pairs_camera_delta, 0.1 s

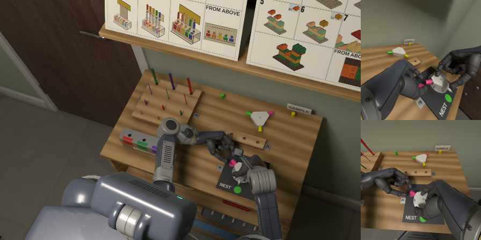R 198 169 1468, -47 32 82, 62 -54 57, 21, tips 15 26 124, 13 82 126, 6 44 74, -10 40 66, -22 39 60. L 171 129 1528, 59 80 12, -77 60 -22, 10, tips 15 -29 124, 16 -65 125, 6 -44 74, -10 -40 66, -21 -39 59. Base. Camera 1445, -14 -49 -86

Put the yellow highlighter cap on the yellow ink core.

R: position x=+1 y=+1 z=+2 rotation rx=-0.4 ry=+0.1 rz=+0.0 thumb thumb_x=+0 thumb_y=+0 thumb_z=-1 index index_x=-1 index_y=-1 index_z=+0 middle middle_x=+0 middle_y=+0 middle_z=-1 ring ring_x=+0 ring_y=+0 ring_z=+0 little little_x=+0 little_y=+1 little_z=+0 | L: position x=+0 y=+0 z=+0 rotation rx=-0.1 ry=+0.1 rz=-0.2 grip=+1 thumb thumb_x=+0 thumb_y=+0 thumb_z=+0 index index_x=+0 index_y=-1 index_z=+0 middle middle_x=+0 middle_y=+0 middle_z=+0 ring ring_x=+0 ring_y=+0 ring_z=+0 little little_x=+0 little_y=+0 little_z=+0 | base forward=+0 left=+0 turn_left=+0.0
